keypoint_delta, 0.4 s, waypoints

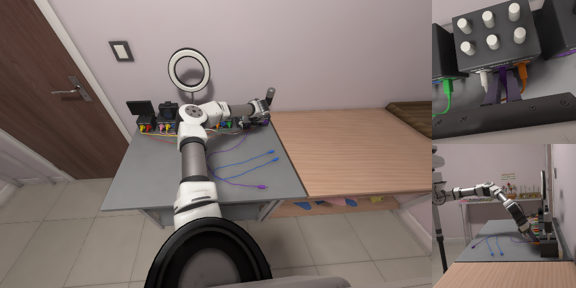R 194 563 675, -4 85 53, 100 0 6, 12. Base. Camera 1412, 0 74 67, 100 0 0

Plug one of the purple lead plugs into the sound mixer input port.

R500499499489500500511500501 B500500500
